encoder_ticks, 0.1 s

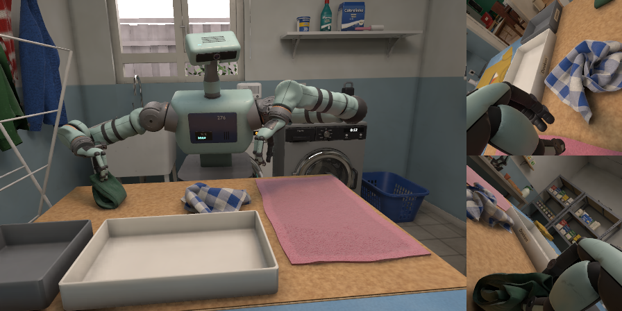R joints 4 70 22 124 114 -52 -10, 478 -298 897, 34 33 -88, 63 62 47, 4, tips 13 18 104, 17 34 102, 5 35 103. L joints 80 79 -42 125 108 -81 50, 496 162 943, 1 0 -100, -75 67 0, 20, tips 13 -23 104, 18 -56 105, 4 -56 105. Torso joints 129. Base. Camera 1268 70 1161, -97 1 -25, 1 100 -2
2090,2849,2294,3462,3340,1454,1938,4,13,18,104,17,34,102,5,35,103,2958,2941,1568,3473,3278,1127,2613,20,13,-23,104,18,-56,105,4,-56,105,129,0,0,2048

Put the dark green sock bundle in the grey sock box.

2092,2845,2294,3462,3338,1459,1939,0,14,33,101,16,27,98,4,33,102,2957,2941,1568,3473,3277,1127,2613,21,12,-23,105,18,-56,105,3,-57,105,129,0,0,2048
